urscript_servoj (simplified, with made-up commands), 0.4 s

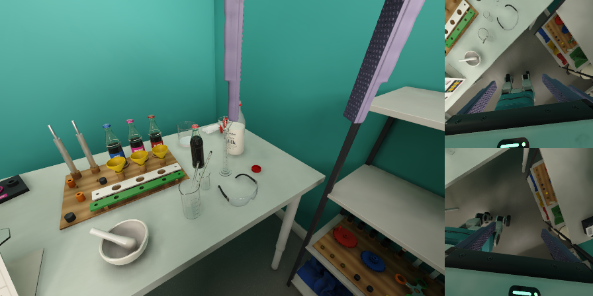R joints 18 130 13 116 140 -98 28, 274 -347 369, 0 0 -100, 0 -100 0, 128. L joints 155 -14 -125 51 -13 103 -128, 367 -73 462, 0 0 -100, 0 -100 0, 128. Torso joints 396. Base. Head 2 32. Camera 162 2 537, 85 3 -53, 3 -100 0
right: servoj([0.3126, 2.2737, 0.2275, 2.0273, 2.4423, -1.7142, 0.4923])
right: rq_move(0)
left: servoj([2.7070, -0.2419, -2.1832, 0.8918, -0.2276, 1.8007, -2.2327])
left: rq_move(0)
set_torso([0.396])
set_base([0.000, 0.000, 0.0000])
set_head([0.0330, 0.5574])

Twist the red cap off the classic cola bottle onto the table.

right: servoj([0.2955, 2.2808, 0.2348, 2.0203, 2.4431, -1.7091, 0.4903])
left: servoj([2.7026, -0.2391, -2.1852, 0.8912, -0.2299, 1.7996, -2.2363])
set_base([0.023, 0.000, -0.0304])
